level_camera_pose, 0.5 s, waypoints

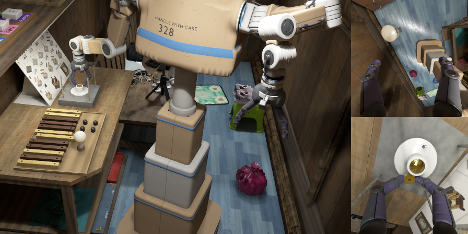R -430 1047 1747, -1 100 0, -95 -1 -32, 19, tips 0 -18 145, 0 17 146. L 302 646 893, 0 100 0, -92 0 40, 126, tips 0 75 146, 0 -74 147. Base. Camera 1113, 4 57 82, 100 -7 0
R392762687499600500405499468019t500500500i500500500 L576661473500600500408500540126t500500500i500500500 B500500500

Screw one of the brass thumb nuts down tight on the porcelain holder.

R392762687499600500419499558002t500511496i500484493 L575661473
